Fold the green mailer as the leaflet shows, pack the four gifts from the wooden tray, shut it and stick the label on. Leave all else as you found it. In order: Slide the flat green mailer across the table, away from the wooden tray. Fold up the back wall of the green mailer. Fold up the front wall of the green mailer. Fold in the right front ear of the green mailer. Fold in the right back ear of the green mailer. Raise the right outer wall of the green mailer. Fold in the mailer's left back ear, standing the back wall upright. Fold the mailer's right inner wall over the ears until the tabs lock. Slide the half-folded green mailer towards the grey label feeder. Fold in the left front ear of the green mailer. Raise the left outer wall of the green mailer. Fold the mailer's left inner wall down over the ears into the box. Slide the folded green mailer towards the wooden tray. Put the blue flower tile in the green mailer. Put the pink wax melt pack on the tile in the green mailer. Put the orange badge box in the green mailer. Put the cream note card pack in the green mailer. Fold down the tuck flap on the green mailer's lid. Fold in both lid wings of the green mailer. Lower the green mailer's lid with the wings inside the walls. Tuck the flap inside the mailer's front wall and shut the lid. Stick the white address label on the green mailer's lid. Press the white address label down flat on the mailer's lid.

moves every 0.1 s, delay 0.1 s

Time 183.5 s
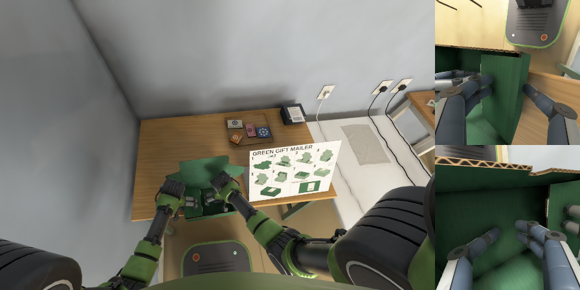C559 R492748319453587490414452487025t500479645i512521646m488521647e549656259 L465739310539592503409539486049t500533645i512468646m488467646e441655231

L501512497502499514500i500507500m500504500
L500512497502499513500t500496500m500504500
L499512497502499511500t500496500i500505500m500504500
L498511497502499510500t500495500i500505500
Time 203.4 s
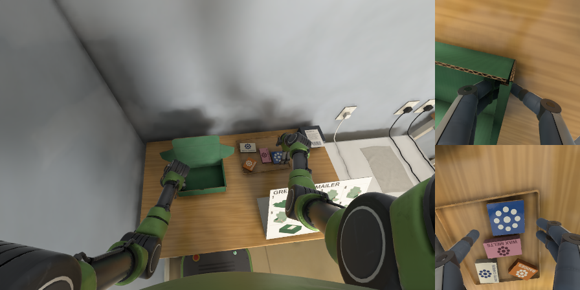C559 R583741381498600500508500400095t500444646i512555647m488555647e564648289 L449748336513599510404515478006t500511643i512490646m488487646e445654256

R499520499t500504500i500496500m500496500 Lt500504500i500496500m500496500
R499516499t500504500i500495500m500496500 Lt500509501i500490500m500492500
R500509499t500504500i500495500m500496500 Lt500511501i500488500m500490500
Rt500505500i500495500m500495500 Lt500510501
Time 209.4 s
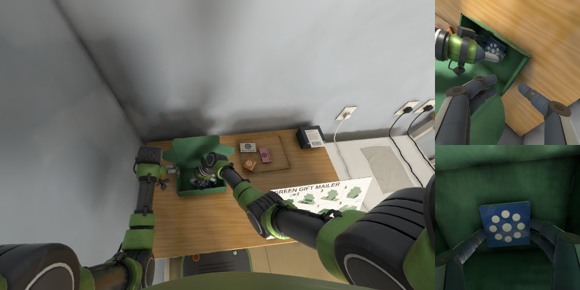C559 R481750342500600497599500512070t500456645i512543646m488543647e536649282 L446714336536591522423542452036t500527646i512474647m488475647e443656245

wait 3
L501500500
R501499500
hold
L501499499
hold
hold
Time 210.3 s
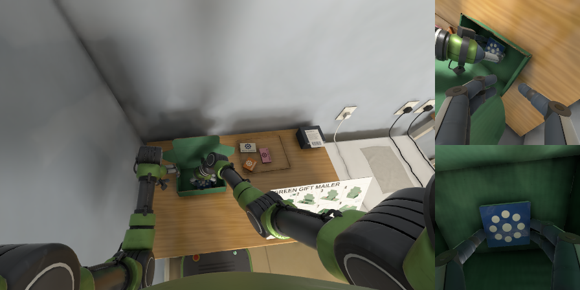C559 R481750343500600498599500512070t500456645i512543646m488543647e536649282 L446714336536591522423542452036t500527646i512474647m488475647e443656246

Rt500506500i500495500m500495500
Rt500499500i500500501m500500501
Rt500498500i500502500m500502500
Rt500497500i500503500m500503500
Rt500497500i500504500m500504500
Rt500493500i500506500m500506500
Rt500494500
Rt500496500
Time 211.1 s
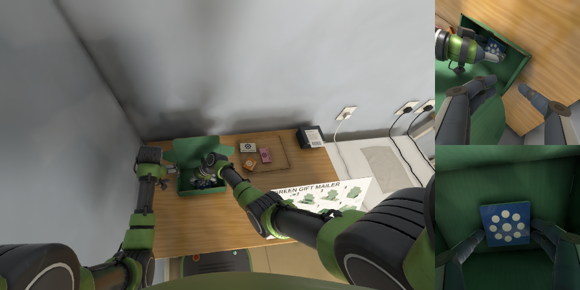C559 R481750343500600498599500512080t500451645i512548647m488548647e536649283 L446714336536591522423542452036t500527646i512474647m488475647e443656246

hold
hold
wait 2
R500479498t500492500i500509500m500509500
R501458497t500486500i500515500m500514500
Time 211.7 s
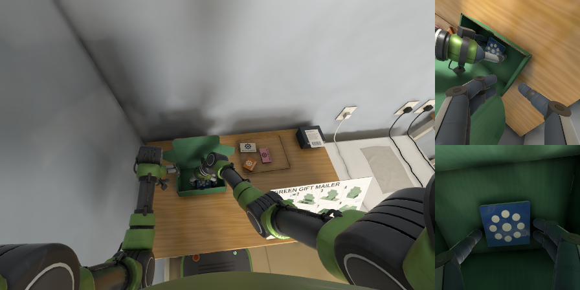C559 R481750343500600498599500512086t500448645i512551647m488551647e536649282 L446714336536591522423542452036t500527646i512474647m488475647e443656246

R502441497500501500500i500513500
R507438497500502500500
R520449498500509500500
R536465500500516500500
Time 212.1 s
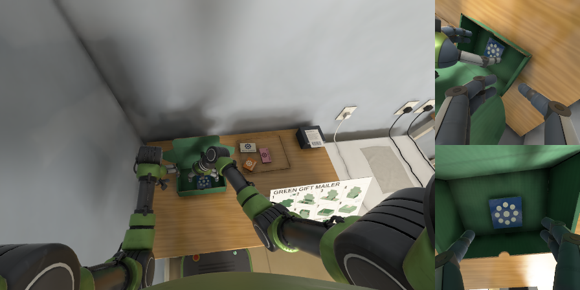C559 R482732342500600498599500511114t500434645i512565647m488564647e540652274 L446714336536591522423542452036t500527646i512474647m488475647e443656246

R548481501499521500500
R554491503499523500500
R555496503500524499500
R555498503500525499500
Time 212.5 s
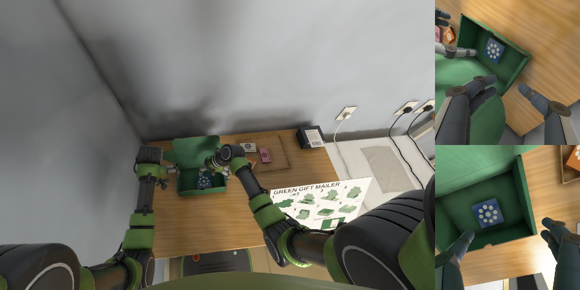C559 R497725343499600497599501487114t500434645i512565647m488565647e548655265 L446714336536591522423542452036t500527646i512474647m488475647e443656246

R554499502500525499500
R554499503500525500500
R553499507500524500500
R551499513500524499500
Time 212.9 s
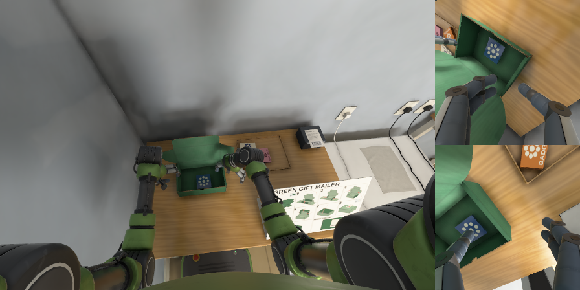C559 R516725345498600497591501459114t500434645i512565647m488565647e552656257 L446714336536591522423542452036t500527646i512474647m488475647e443656246

R549500520500524499500
R546501528501525499500
R543502535501525499500
R541502539500525499500
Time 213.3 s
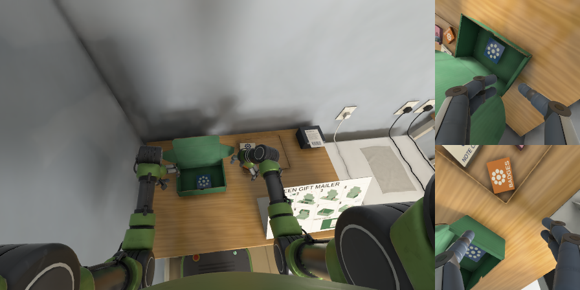C559 R532725352498600498576501435114t500434645i512565647m488565647e553656256 L446714337536591522423542452036t500527646i512474647m488475647e443656246

R540501541500524499500
R540502541500524499500
R540502541501524499500
R540503541501525500500
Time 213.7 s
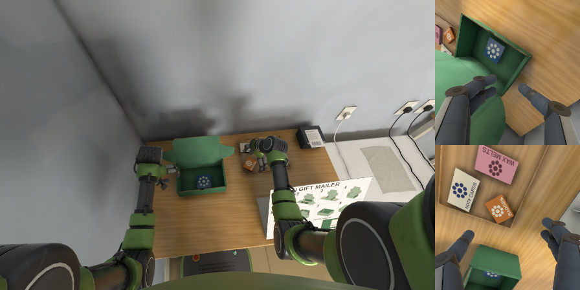C559 R545726366497600498555500416114t500434645i512565647m488565647e553655266 L446714336536591522423542452036t500527646i512474647m488475647e443656246

R540507539501525500500
R539513536500524499500
R535526528500522499500
R530534519501519499500
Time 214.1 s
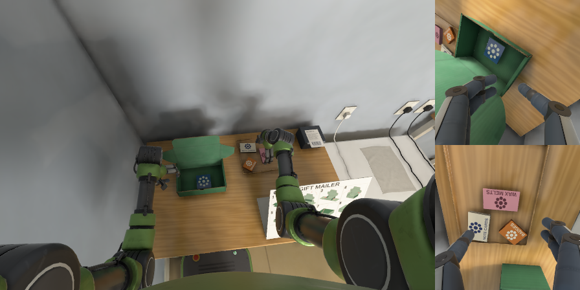C559 R559730379497600499528500404114t500434645i512565647m488565647e556652278 L446714336535591522423542452036t500527646i512474647m488475647e443656246

R519529509501512499500
R510516503501506499500
hold
hold
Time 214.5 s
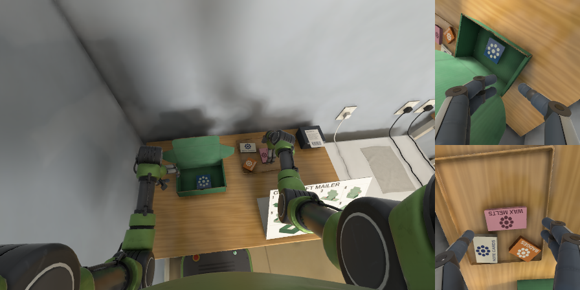C559 R565738383497600499515500401114t500434645i512565647m488565647e558649286 L446714336535591522423542452036t500527646i512474647m488475647e443656245

hold
R499499499
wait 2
R499499500
hold
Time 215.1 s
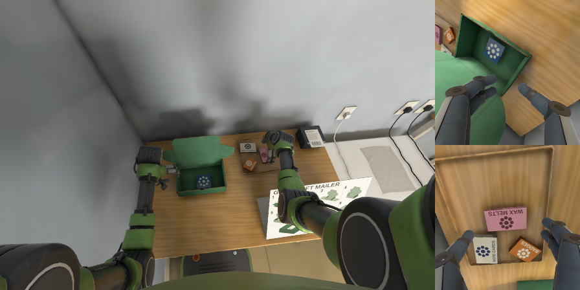C559 R565738383498600500515500401114t500434645i512565647m488565647e558649287 L446714336535591522423542452036t500527646i512474647m488475647e443656246

R499499499
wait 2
R499510499t500505500i500496500m500497500
R499520500
R499525500t500505500i500496500m500497500
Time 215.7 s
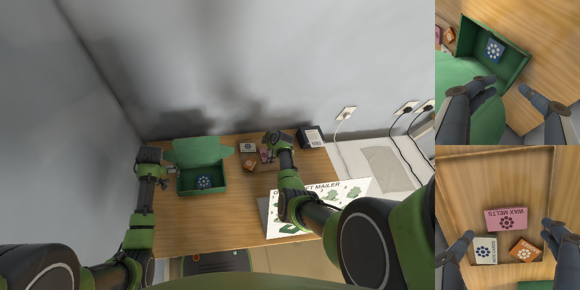C559 R565740384498600500515500401110t500436646i512563647m488563647e558649287 L446714336535591522423542452036t500527646i512474647m488475647e443656246

R500523500t500505500i500496500m500497500
R500520499t500505500i500496500m500497500
R500515499t500505500i500496500m500497500
R500509498t500505500i500496500m500497500
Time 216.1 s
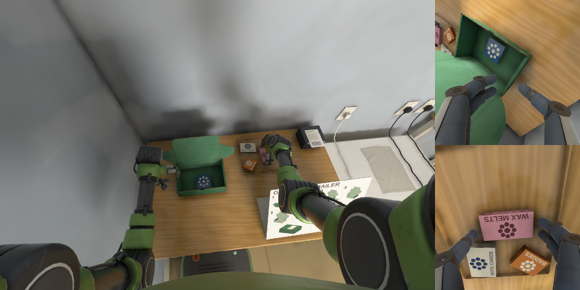C559 R564748384498600500515500401100t500442646i512559647m488560647e558646293 L446714336535591522423542452036t500527646i512474647m488475647e443656246

R500504499t500505500i500496500m500497500
Rt500505500i500496500m500497500
Rt500505500i500496500m500496500
Rt500505500i500496500
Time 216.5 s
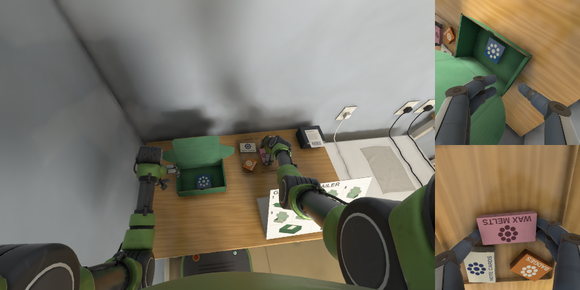C559 R564750384498600500515500401092t500447645i512555647m488557647e559645296 L446714336535591522423542452036t500527646i512474647m488475647e443656246

Rt500501500i500496500m500496500
Ri500501500m500496500
Rt500499500i500501500
Rt500504500i500498500m500499500
Rt500509500i500494500m500497500
Rt500514500i500490501m500493501
hold
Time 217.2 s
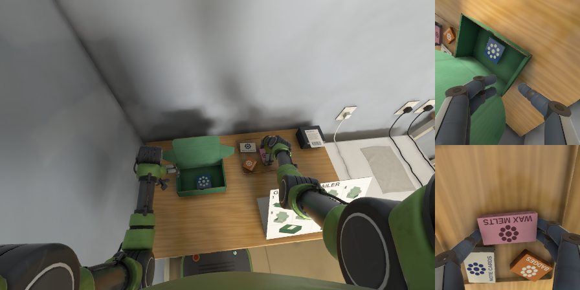C559 R564750384498600500515500401086t500450645i512553647m488554647e559645296 L446714336535591522423542452036t500527646i512474647m488475647e443656246

Rt500512499i500489500m500490500
hold
Rt500511500i500488500
Rt500512500
R500498498
hold
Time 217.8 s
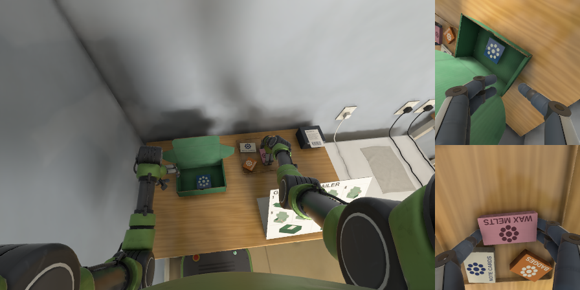C559 R564750384498600500515500401085t500451645i512553646m488553647e559645296 L446714336535591522423542452036t500527646i512474647m488475647e443656246

hold
hold
R498484499500499500500
R496468498500496500500
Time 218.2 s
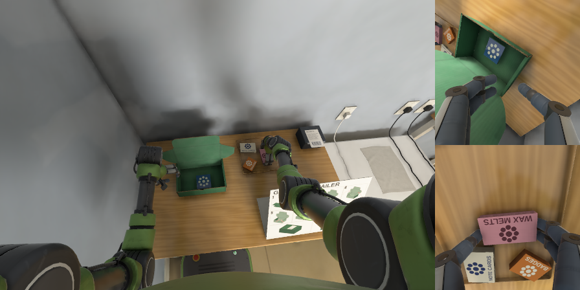C559 R565750383498600500515500401085t500451645i512553646m488553647e559645295 L446714336535591522423542452036t500527646i512474647m488475647e443656246

R493452496500492500500
R489445492500487500500
R481448485500483500500
R474457477500479500500
